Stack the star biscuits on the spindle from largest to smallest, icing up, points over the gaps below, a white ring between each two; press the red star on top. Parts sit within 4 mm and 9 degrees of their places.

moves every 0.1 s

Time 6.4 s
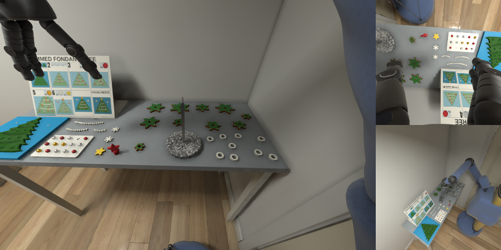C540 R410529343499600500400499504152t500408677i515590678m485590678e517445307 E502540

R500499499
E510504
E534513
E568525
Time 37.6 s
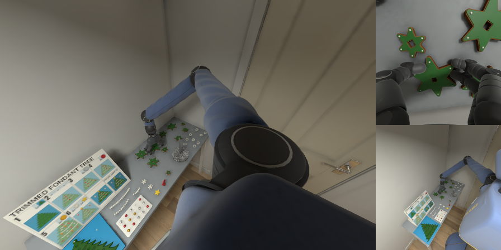C543 R431723413499600500425499434054t500462662i515538665m485538665e517569417 E445543

hold
R500498498t500499501
hold
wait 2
Rt500509496i500492495m500492495
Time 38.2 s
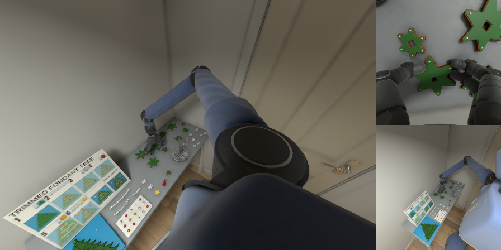C543 R431723412499600500425499434054t500461663i515537664m485537665e517569416 E445543

Rt500504500i500499500m500499500
Rt500503500i500498500m500498500
hold
Rt500501500
Ri500498499m500498499
Rt500502499
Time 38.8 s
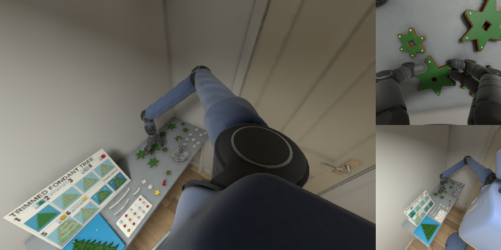C543 R431723412499600500425499434050t500463662i515536664m485536664e517569417 E445543

hold
R500498499
R500497499
R500496499
R500495498t500502499i500497499m500497499
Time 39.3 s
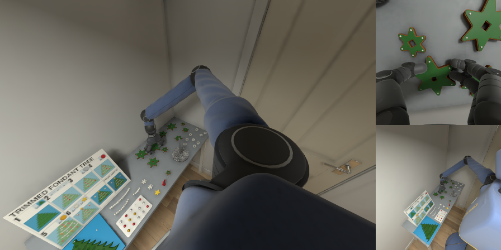C543 R431723412499600500425499434049t500464662i515535663m485536664e517569416 E445543

R500494498t500503499
R500493499m500496499
R500493499t500504498i500498499m500496498
Rt500505498m500495498
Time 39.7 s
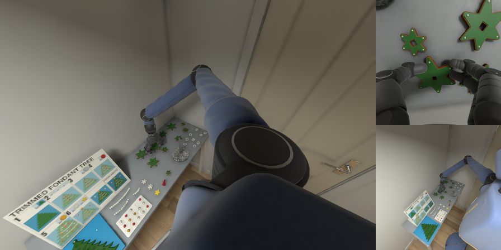C543 R431720412499600500425499434048t500464661i515533662m485536664e518568417 E445543

Ri500498499m500494498
Rt500506498m500493497
Ri500498499m500492497
R501497499t500507497i500497497m500490494
R501495499t500508495
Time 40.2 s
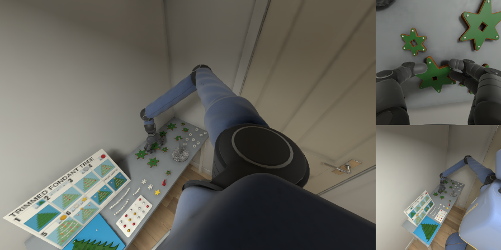C543 R432720412499600500425499434047t500464661i515530660m485537663e518568417 E445543

R500493499
R500491498i500501500e497497500
R500490498e499495500
R500488499e500496500
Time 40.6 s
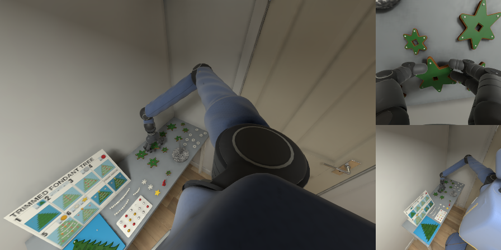C543 R431718412499600500425499434047t500465659i515530659m485538662e518566417 E445543

R503487500500502500500e505496501
R506485501500504500500
R516484504501509500500
R528481509501516500500
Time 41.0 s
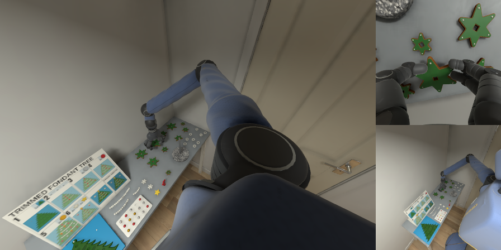C543 R436711414499600500419500442047t500465659i515530659m485539662e524562417 E445543

R541483513500521500500
R547485515500524500500m500487495e549495498
R551489517501527500500e549495496
R550493517502529500500
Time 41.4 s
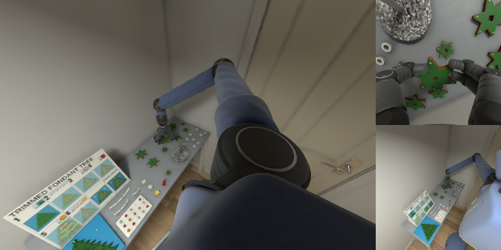C543 R456706421499600502403499476047t500465659i515530659m485539662e545560416 E445543

R551496517501530500500
R551497516501531499500
R552500515501532499500
R551502513501532499500e539500489
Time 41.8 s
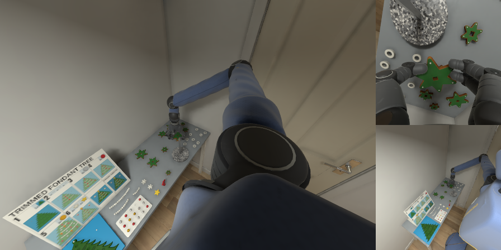C543 R475705427500600503401499517047t500465659i515530659m485539662e566561412 E445543

R551504510501529499500
R548504507502526499500
R540504503501519499500
R527502501501511499500
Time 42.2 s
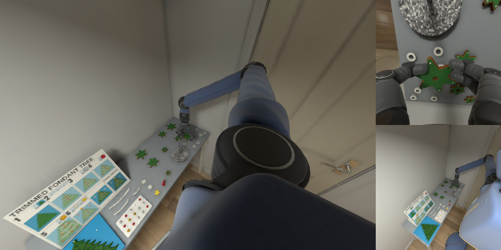C543 R495708431502600504415500552047t500465659i515530659m485539662e580562406 E445543

R515500500501505499500
R505499499t500507497i500501501m500487494
R501499498500500500500
hold
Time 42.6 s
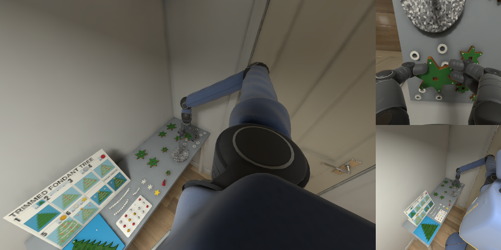C543 R499709431503600504417500556047t500465659i515530659m485539662e583562405 E445543

hold
hold
R504502492
R508507484502501500500
R514513473503501500500
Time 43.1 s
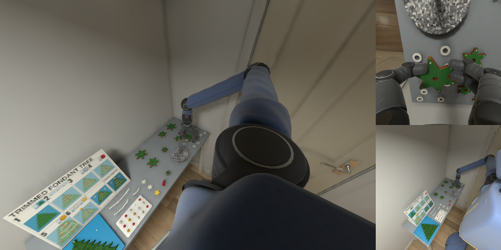C543 R501711428503600505417499556047t500465659i515530659m485539661e585562404 E445543

R517517465504500499500i500502502
R517519466504499499500
R514518472504500500500
R509514484m500488495
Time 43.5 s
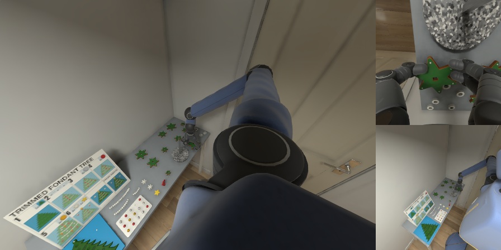C543 R507719416504599511417497556047t500465659i515530660m485539661e587564403 E445543

R504510493
R500504499
hold
R500499499
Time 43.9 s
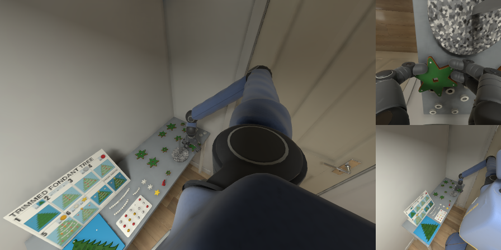C543 R508722414504599512417497556047t500466659i515531661m485539661e587565403 E445543

hold
Rt500505498i500501500m500491497
R500497499t500502499i500501500m500497499
R499494500t500499501m500501501
R499488500t500498504i500502500m500503504
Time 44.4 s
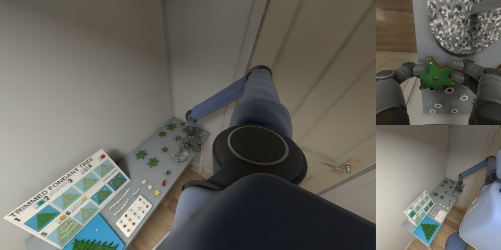C543 R508721415504599511417497556047t500466659i515531661m485540661e587565403 E445543

R500483499501500499500t500497505i500504500m500504506
R503485500505499498500t500496506i500508507m500502505
R506489503511497495500t500497504m500498503
R511492507520496491500t500497502m500497501
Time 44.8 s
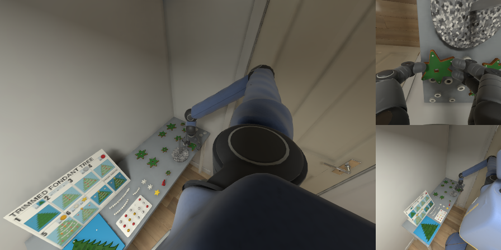C543 R510715417508597523416495553057t500461666i515539667m485542667e589564403 E445543

R514492511526495489500m500497500
R513494510523495490500
R509497506518496493500
R505499502510498496500m500499500
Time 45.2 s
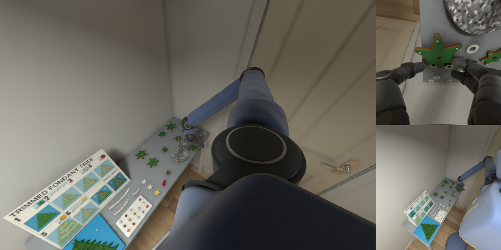C543 R515714421517585550412490546058t500460666i515540667m485540667e581567406 E445543

R502499499
R501498499
hold
hold
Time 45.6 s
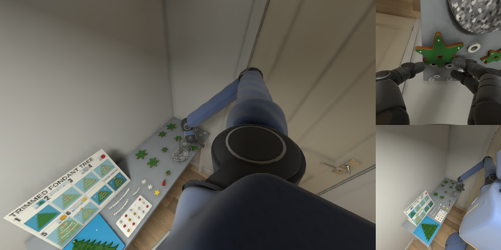C543 R515714421517584551411491546058t500460666i515540667m485539667e579568407 E445543

hold
hold
R499498498
hold
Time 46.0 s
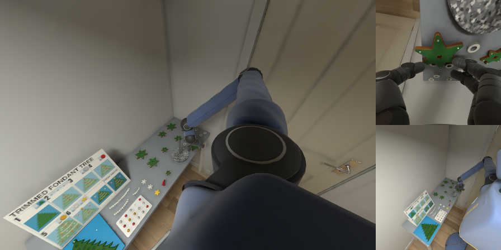C543 R515714421517584551411491546058t500460666i515540667m485539667e579568407 E445543

hold
hold
R499504500501501500500t500492510i500506510m500506510
R498509500t500491511i500505509m500505509
R499511500500501500500i500505508m500504508
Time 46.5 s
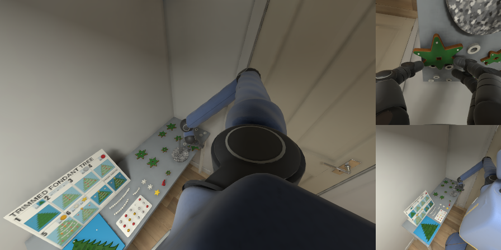C543 R514715422518584551412490546066t500455671i515544673m485543673e576569408 E445543

R500509499i500503503m500503503
R501505498m500503502
hold
hold
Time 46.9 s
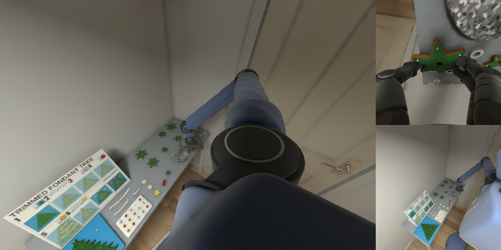C543 R514719422518584551412491547075t500450677i515548678m485548678e575570408 E445543

hold
hold
R500500500t500505495i500495495m500495495
R500501501
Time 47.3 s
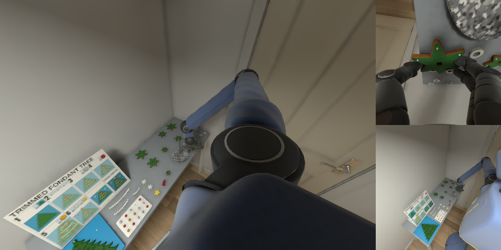C543 R514719422518584551412490547073t500452676i515547677m485547677e575570408 E445543

Rt500506493i500494493m500494493
Rt500503497i500500501m500495492
R500497498t500502501i500498501m500500501
R500496498t500505501i500495501m500499503
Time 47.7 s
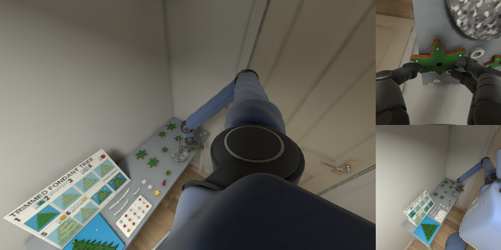C543 R514719422518584551412491547065t500455671i515545674m485540669e575570408 E445543

R500494498t500508500i500491498m500497503
R500492499t500509498i500491498m500494500
R501487500500497500500i500490497m500495498
R502480501500493500500
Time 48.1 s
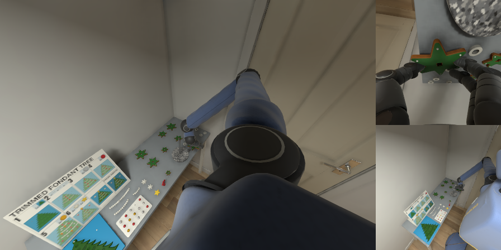C543 R514717422518584551412491546061t500457672i515544674m485537672e578569407 E445543

R503468503501488500500t500507498m500499499
R503458506501483500500
R501452505500479500500
R495448503500476501500
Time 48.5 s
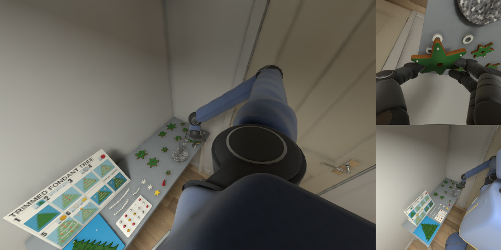C543 R515701425506584554403491524059t500458671i515544673m485535671e600562397 E445543

R489445501500474501500e561479457
R480442496500470501500e553479458
R472440491501465501500
R463443484501463502500
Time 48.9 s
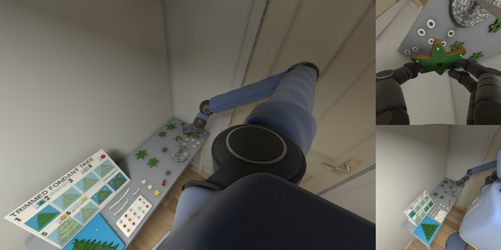C543 R507678424483584551402492481059t500458671i515544673m485535671e621554380 E445543

R457451478500463501500
R453464474500466501500
R453477473500470501500
R463490478500478501500e494505507
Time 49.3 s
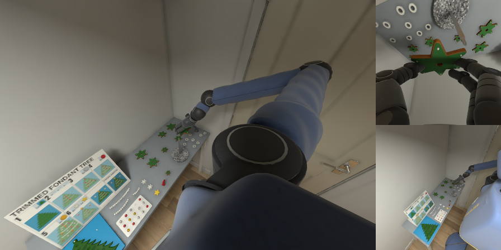C543 R488662415461584537423492437059t500458671i515544673m485535671e625552378 E445543

R476497485500486501500
R488500491499493501500
hold
hold
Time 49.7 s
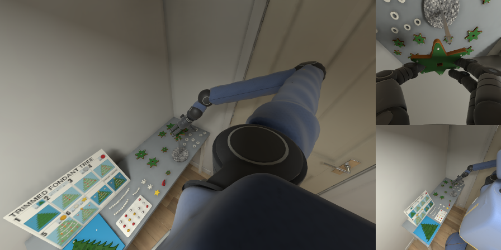C543 R481662411456584531432491428059t500458671i515544673m485535671e623553379 E445543

hold
R502501492499498501500
R503503484498496501500
R504505478496494501500
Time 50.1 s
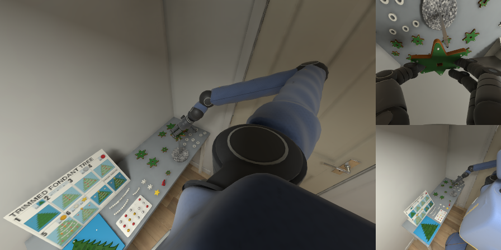C543 R482662409454584530433490427059t500458671i515544673m485535671e624553378 E445543

R504506477495493502500
R503510485
R501514494
R500518498499499500500
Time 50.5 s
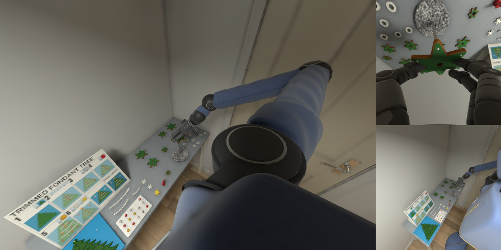C543 R482668402451584522439485423059t500458671i515544673m485535671e625552377 E445543

R500518499
R500517498500500500500
R500518497e496505505
R500526498
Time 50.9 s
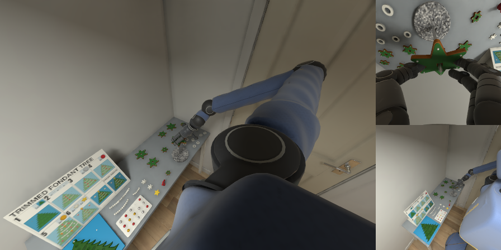C543 R483675401451585521439484422059t500458671i515544673m485535671e623554379 E445543

R500534499i500489497
R500542499
R499547499
R499548499
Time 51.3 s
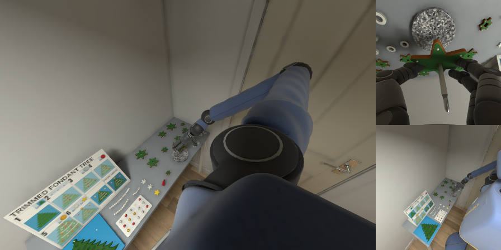C543 R483694402451585521439484422060t500458671i515544672m485535671e614557387 E445543

R500545499
R500538498
R500529498
R500520499
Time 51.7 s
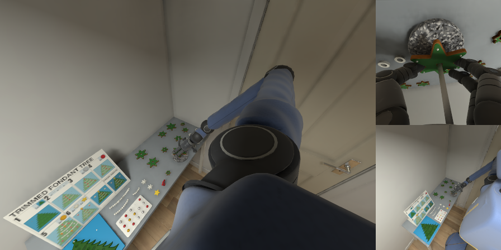C543 R483712401451585521439484422060t500458671i515544672m485535671e604562394 E445543

R500512498
R501505498
hold
R500500499
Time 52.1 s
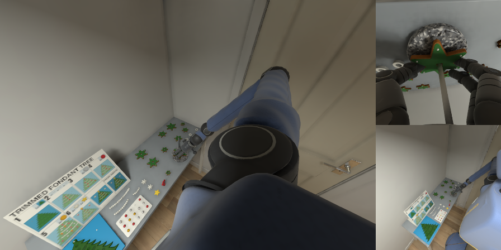C543 R483715401451584522439485422060t500458671i515544672m485535671e602563395 E445543

hold
Rt500505499i500492499m500499500
Rt500502500i500497500
Rt500499501i500501501m500501501
Rt500497504i500502504m500502504
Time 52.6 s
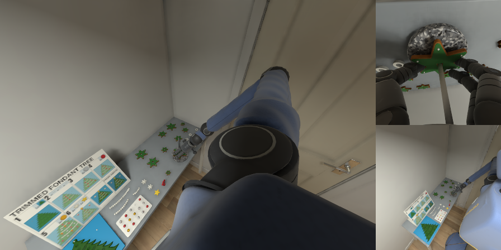C543 R483715402451585522439485422060t500458670i515546673m485535671e602563396 E445543

Rt500496506i500503505m500504506
Rt500496506m500503506
Rt500495505
Rt500493504i500500501
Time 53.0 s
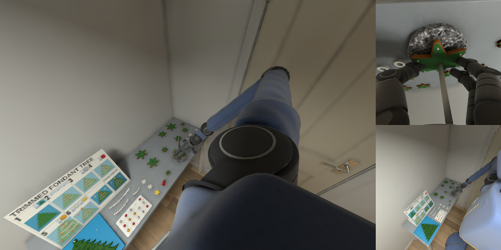C543 R483714402452585523439486422063t500459675i515549678m485540678e602563396 E445543

Rt500492503i500500501
R499502499t500491503
R499500499t500490503
R499496499t500490502i500499500
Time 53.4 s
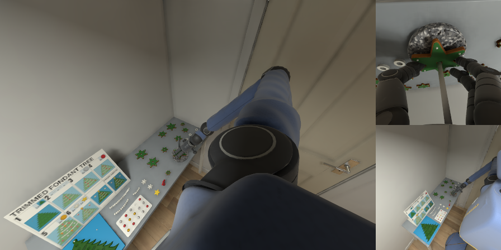C543 R483714402452585523439486422065t500457677i515550679m485540678e602563396 E445543

R499491499
R500488499t500494500
R501487498t500501499i500498500m500503500
R502487494500503500500t500504498m500505500
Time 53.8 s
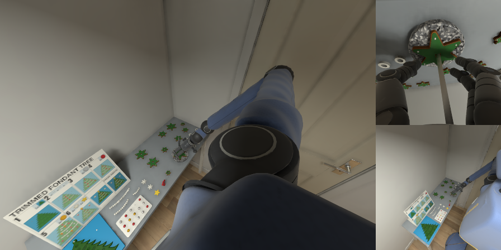C543 R483710401451585522439485422074t500448678i515549679m485540678e605561393 E445543

R504488488499507498500m500506500
R513489476498513496500
R522488467498518495500m500503500
R534486466497524494500e513495491
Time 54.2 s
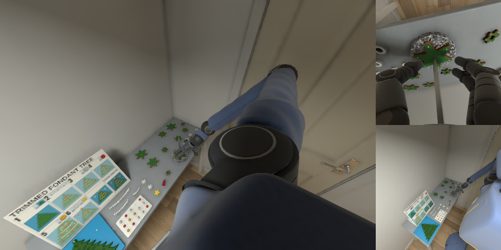C543 R488706393460587528425486435072t500452677i515548679m485545678e608560392 E445543

R542485473496528493500e516495490
R544485489495529493500
R542487506494530493500
R536491524493530494500
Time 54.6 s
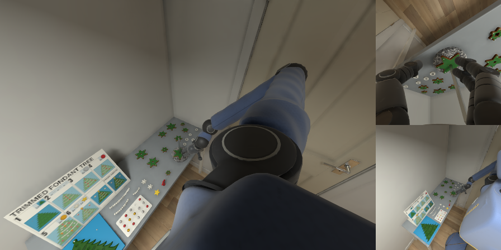C543 R506700388480592534405490472072t500452677i515547679m485546678e613557388 E445543

R530495539493530494500
R520501549492531494500
R510508555492531495500
R500515552493528496500
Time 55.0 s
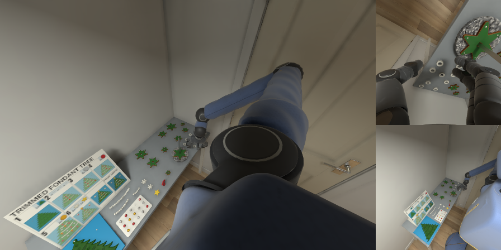C543 R516700404497596529401494511072t500452677i515547679m485546678e609558391 E445543

R494520544494524497500
R492518529495517498500
R494514515497511498500
R498507504499505499500
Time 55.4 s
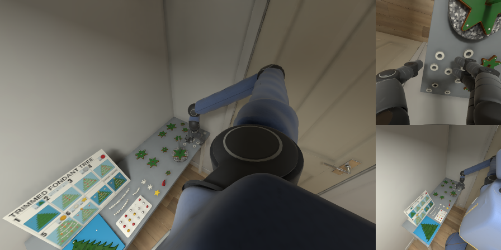C543 R514709420508598519409499542072t500452677i515547679m485546678e597562398 E445543

hold
hold
hold
R500508500t500503496i500497497m500498496
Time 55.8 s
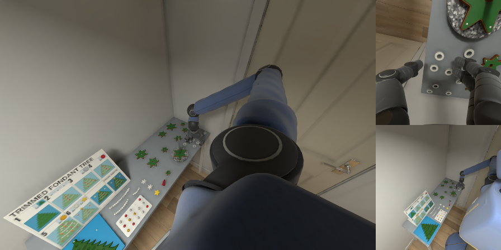C543 R514710420508598519410500543072t500452677i515547679m485546678e596563399 E445543

R500518500t500508490i500489485m500489484
R500527500t500511485i500488482m500489483
R500530500t500511486i500490486m500490487e483508508
R500525499t500508491i500491494m500492495
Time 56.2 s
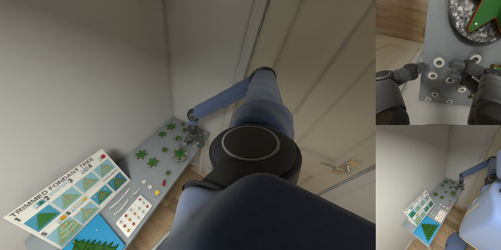C543 R514721421509598518410500543048t500463663i515534662m485534662e590566402 E445543

R500515499i500497499m500497499
R501507498t500503499i500495500m500496500
Rt500501502i500500501m500499500
Rt500496505i500498501m500496499
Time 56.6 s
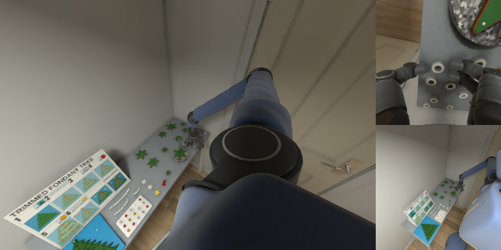C543 R514725421508598519410499543038t500469659i515529659m485529660e588567403 E445543

Rt500501500i500495500m500494498
Rt500502499i500498502m500499500
Rt500503498
hold
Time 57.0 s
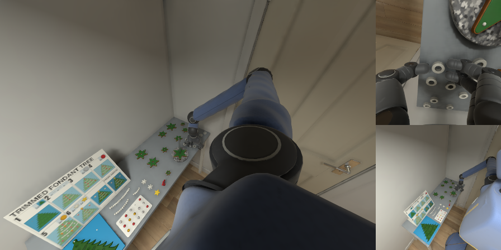C543 R514725421508598519410499543033t500470659i515526658m485526660e588567403 E445543

R502500498i500502503
Rt500500501
Rt500499501i500503504
Ri500503504
hold
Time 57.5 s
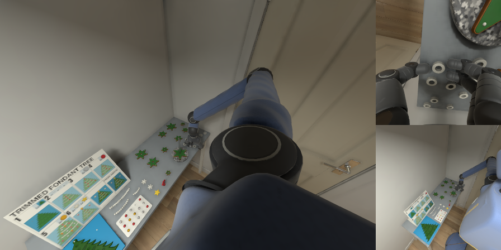C543 R514725421508598519410499543033t500471659i515526659m485527660e589567403 E445543

Ri500504504
Ri500504504
hold
Ri500504505
Ri500505505
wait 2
Ri500506505
hold
R501501499501501499500
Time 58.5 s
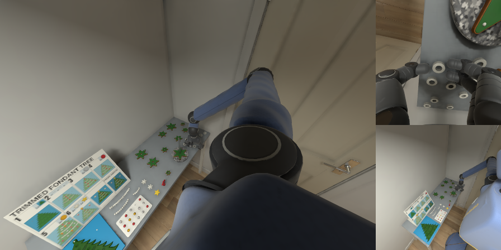C543 R514725421508598518410499543034t500471659i515526659m485527660e589567403 E445543

hold
Ri500507505
hold
hold
hold
Ri500508505
hold
hold
hold
Ri500508505
hold
Ri500509506
hold
hold
Ri500509505
hold
hold
hold
Ri500510505
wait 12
Ri500510506
hold
hold
hold
Ri500511506
hold
R500501499
R500500499
